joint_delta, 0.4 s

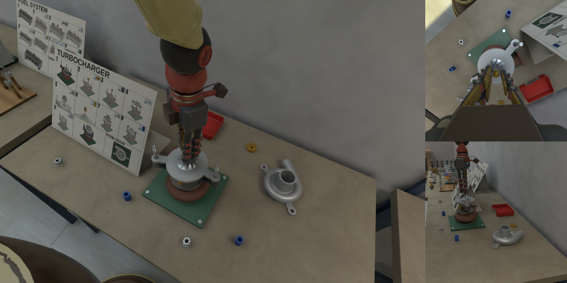R joints 32 15 43 96 0 26 -158, 453 -265 213, 1 0 -100, 81 58 0, 24. Torso joints 412. Base. Camera 115 -308 672, 63 -4 -78, 5 -99 9

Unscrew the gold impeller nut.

R499502499498494503950500 B500500500
